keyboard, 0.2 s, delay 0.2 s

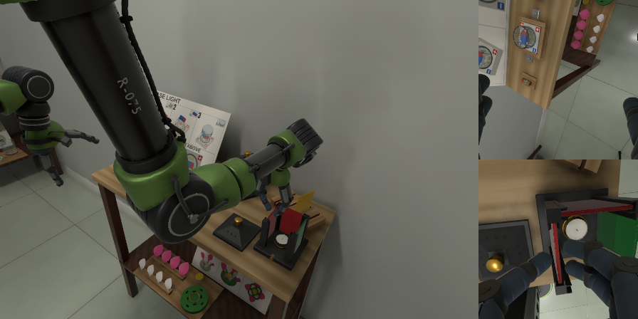R 126 508 573, 11 99 -8, 82 -13 -56, 12, tips 0 -15 145, 12 14 147, -12 14 147. L -446 429 653, 21 86 46, -37 50 -78, 126, tips 0 75 145, 12 -74 147, -12 -74 147. Camera 1457, 3 52 85, 100 -6 0

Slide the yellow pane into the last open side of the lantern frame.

R> d29 r2 w25 e6 z4
